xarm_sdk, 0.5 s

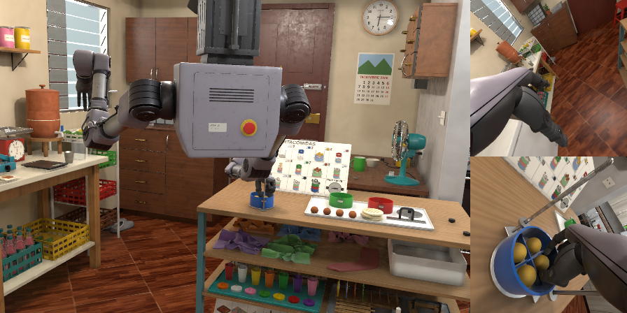R 588 -342 825, -26 -17 -95, 35 -94 7, 17, tips 14 25 124, 23 70 125, 5 44 67, -12 42 59, -28 39 54. L 592 424 1214, 0 0 -100, -100 0 0, 96, tips 15 12 123, 26 -105 124, 5 -106 125, -16 -106 122, -40 -102 103. Base. Camera -1214 258 1357, 96 -23 -18, -23 -97 4
right.set_servo_cartesian([588.4, -342.4, 824.9, 175.7, 17.7, 19.0])
right.set_gripper_position(154)
right.move_thumb(13.8, 24.7, 123.8)
right.move_index(22.6, 70.4, 124.7)
right.move_middle(5.0, 43.8, 66.6)
right.move_ring(-11.6, 41.9, 59.2)
right.move_little(-27.5, 39.4, 53.7)
left.set_servo_cartesian([592.3, 424.4, 1213.9, -180.0, 0.0, -90.0])
left.set_gripper_position(850)
left.move_thumb(15.0, 12.0, 123.1)
left.move_index(25.9, -105.4, 124.4)
left.move_middle(5.0, -106.2, 125.3)
left.move_ring(-16.1, -106.3, 121.7)
left.move_little(-39.7, -102.0, 103.2)
base.move(0.0, 0.0, 0.0)

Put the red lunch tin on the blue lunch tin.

right.set_servo_cartesian([588.8, -341.2, 902.2, 175.7, 17.6, 19.0])
right.set_gripper_position(51)
right.move_thumb(15.8, 34.4, 121.8)
right.move_index(21.8, 62.1, 122.7)
right.move_middle(5.0, 43.4, 69.9)
right.move_ring(-11.3, 39.9, 62.7)
right.move_little(-27.0, 37.4, 56.4)
left.set_servo_cartesian([592.4, 424.6, 1214.1, -180.0, 0.0, -90.0])
base.move(0.0, -0.1, 0.0)
